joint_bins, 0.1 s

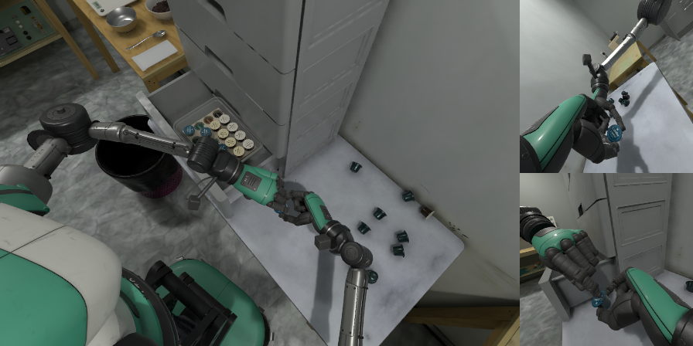R joints 21 43 -22 103 101 -56 -8, 459 -93 126, -29 73 -62, 84 50 19, 12, tips 15 28 124, 16 66 125, 7 45 63, -10 43 56, -22 42 51. L joints 72 41 -78 115 73 -35 -17, 438 -76 166, 24 -31 -92, -7 94 -34, 32, tips 15 -14 124, 15 -79 125, 6 -43 74, -10 -40 66, -21 -39 59. Torso joints 234. Base. Camera 235 -205 850, 33 28 -90, 60 -80 -3

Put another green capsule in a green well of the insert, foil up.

128 128 128 128 128 128 128 0 128 128 128 128 128 128 128 128 128 128 128 128 128 128 128 126 125 127 125 120 129 131 63 128 125 128 128 131 128 128 128 127 128 128 127 128 128 127 128 128 128 128
